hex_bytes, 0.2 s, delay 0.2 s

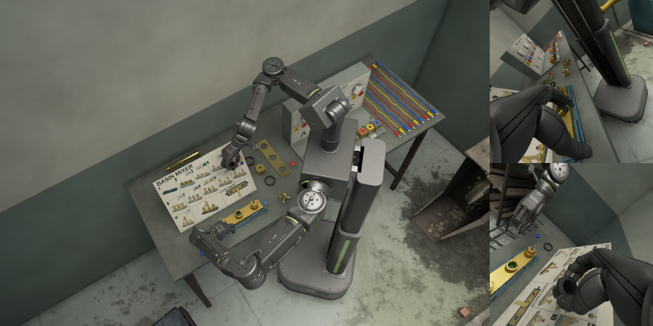R -167 1417 861, 0 100 -1, -84 0 -54, 28, tips 13 18 104, 21 59 106, 4 60 105, -8 36 47, -18 35 43. L -204 1549 583, -1 100 -1, -72 -1 -69, 63, tips 13 -1 105, 20 -77 105, 5 -77 105, -8 -34 55, -18 -33 50. Base. Camera 1692, -7 85 52, 100 8 0

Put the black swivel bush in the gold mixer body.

8FD88F94F811800814D3E80080080080080080080080080080080080080080080080080080080080080038C800800800800800800800800800800800800800800800800800800
